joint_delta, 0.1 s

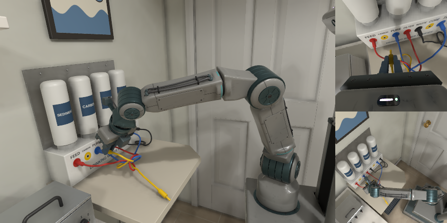R joints -66 26 -44 79 -13 54 54, 615 269 120, 60 -20 -77, -32 -95 0, 12. Torso joints 251. Base. Camera 215 768 424, 33 -90 -29, -94 -33 -6

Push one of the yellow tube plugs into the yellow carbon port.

R574516547488538437404494
